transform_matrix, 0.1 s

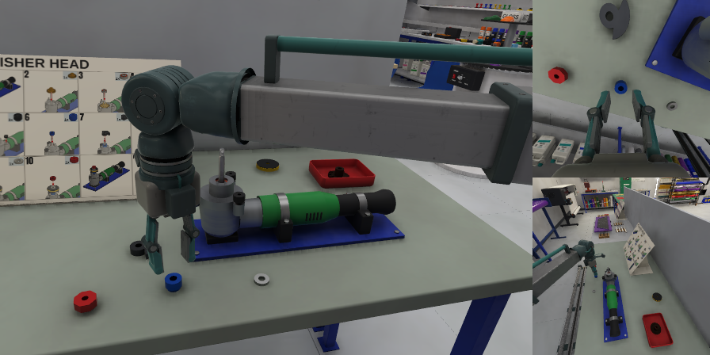R 849 -448 60, 0 0 -100, -92 -39 0, 36. Base. Camera 846 -4 403, -25 -86 -44, -97 25 7
matrix: 0.392 -0.920 -0.003 0.849 -0.920 -0.392 -0.003 -0.448 0.001 0.004 -1.000 0.060; gripper: 0.036
base: 0.000 0.000 0.000

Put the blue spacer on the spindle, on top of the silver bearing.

matrix: 0.394 -0.919 -0.002 0.849 -0.919 -0.394 -0.003 -0.448 0.002 0.003 -1.000 0.051
